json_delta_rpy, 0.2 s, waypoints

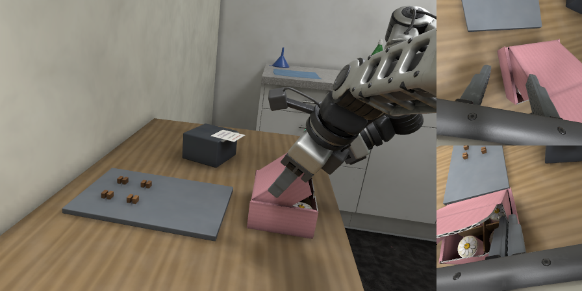R 460 -31 99, 78 22 -59, 25 -97 -2, 1. L 460 143 129, 45 -31 -84, -14 -95 28, 53. Base. Camera 348 676 374, 38 -86 -35, -90 -43 7

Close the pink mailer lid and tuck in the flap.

{"right": {"position": {"x": 0.4, "y": 0.2, "z": -0.1}, "rotation": {"roll": 0.0, "pitch": 0.1, "yaw": 0.0}, "grip": 0.02}, "left": {"position": {"x": 16.4, "y": -4.6, "z": -2.5}, "rotation": {"roll": -6.5, "pitch": 0.1, "yaw": -6.5}, "grip": 0.53}}
